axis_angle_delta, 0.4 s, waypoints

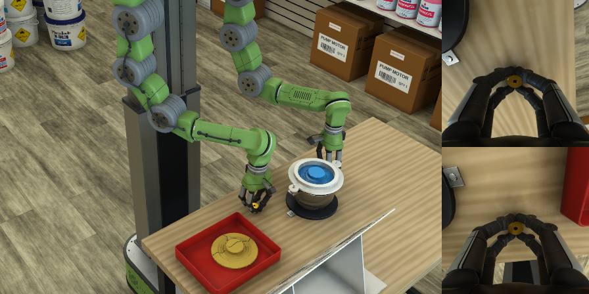R 429 -29 856, 0 0 -100, -13 -99 0, 0, tips 18 -8 147, 18 8 148, -18 9 147, -18 -7 148. L 435 310 856, 0 0 -100, -92 39 0, 0, tips 18 6 148, 18 -8 148, -18 -8 148, -18 8 148. Base. Camera 1319 -943 2049, -60 52 -60, 64 77 2

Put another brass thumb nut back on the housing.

right position: 0.0 -0.1 0.2; rotation: 0.31 0.90 0.30 0.1; thumb: 0.0 0.7 -0.4; index: 0.0 -1.2 -0.6; middle: 0.0 -1.0 -0.5; ring: 0.0 1.1 -0.6
left position: 0.0 0.0 0.2; rotation: -0.31 0.26 -0.91 0.5; thumb: 0.0 -0.9 -0.4; index: 0.0 1.1 -0.5; middle: 0.0 1.2 -0.6; ring: 0.0 -1.1 -0.6
base: 0.0 0.0 0.0
